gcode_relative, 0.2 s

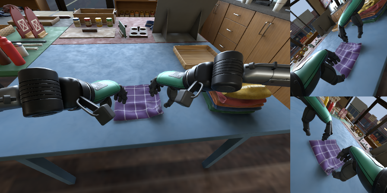R 492 -99 70, 15 10 -98, 79 59 18, 46, tips 15 17 124, 21 77 125, 3 78 125, -13 78 122, -27 80 109. L 468 47 64, 14 -11 -98, -83 52 -18, 46, tips 15 -17 124, 21 -78 125, 4 -78 125, -13 -78 122, -28 -79 110. Base. Head -6 30. Camera 206 -10 376, 70 -9 -71, -10 -99 3

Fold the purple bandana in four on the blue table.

T1 G91 G1 X-4.7 Y2.4 Z-8.2 A0.1 B-0.1 C-2.1 S45.9
T2 G91 G1 X0.0 Y4.3 Z-8.4 A0.2 B0.0 C1.8 S46.1
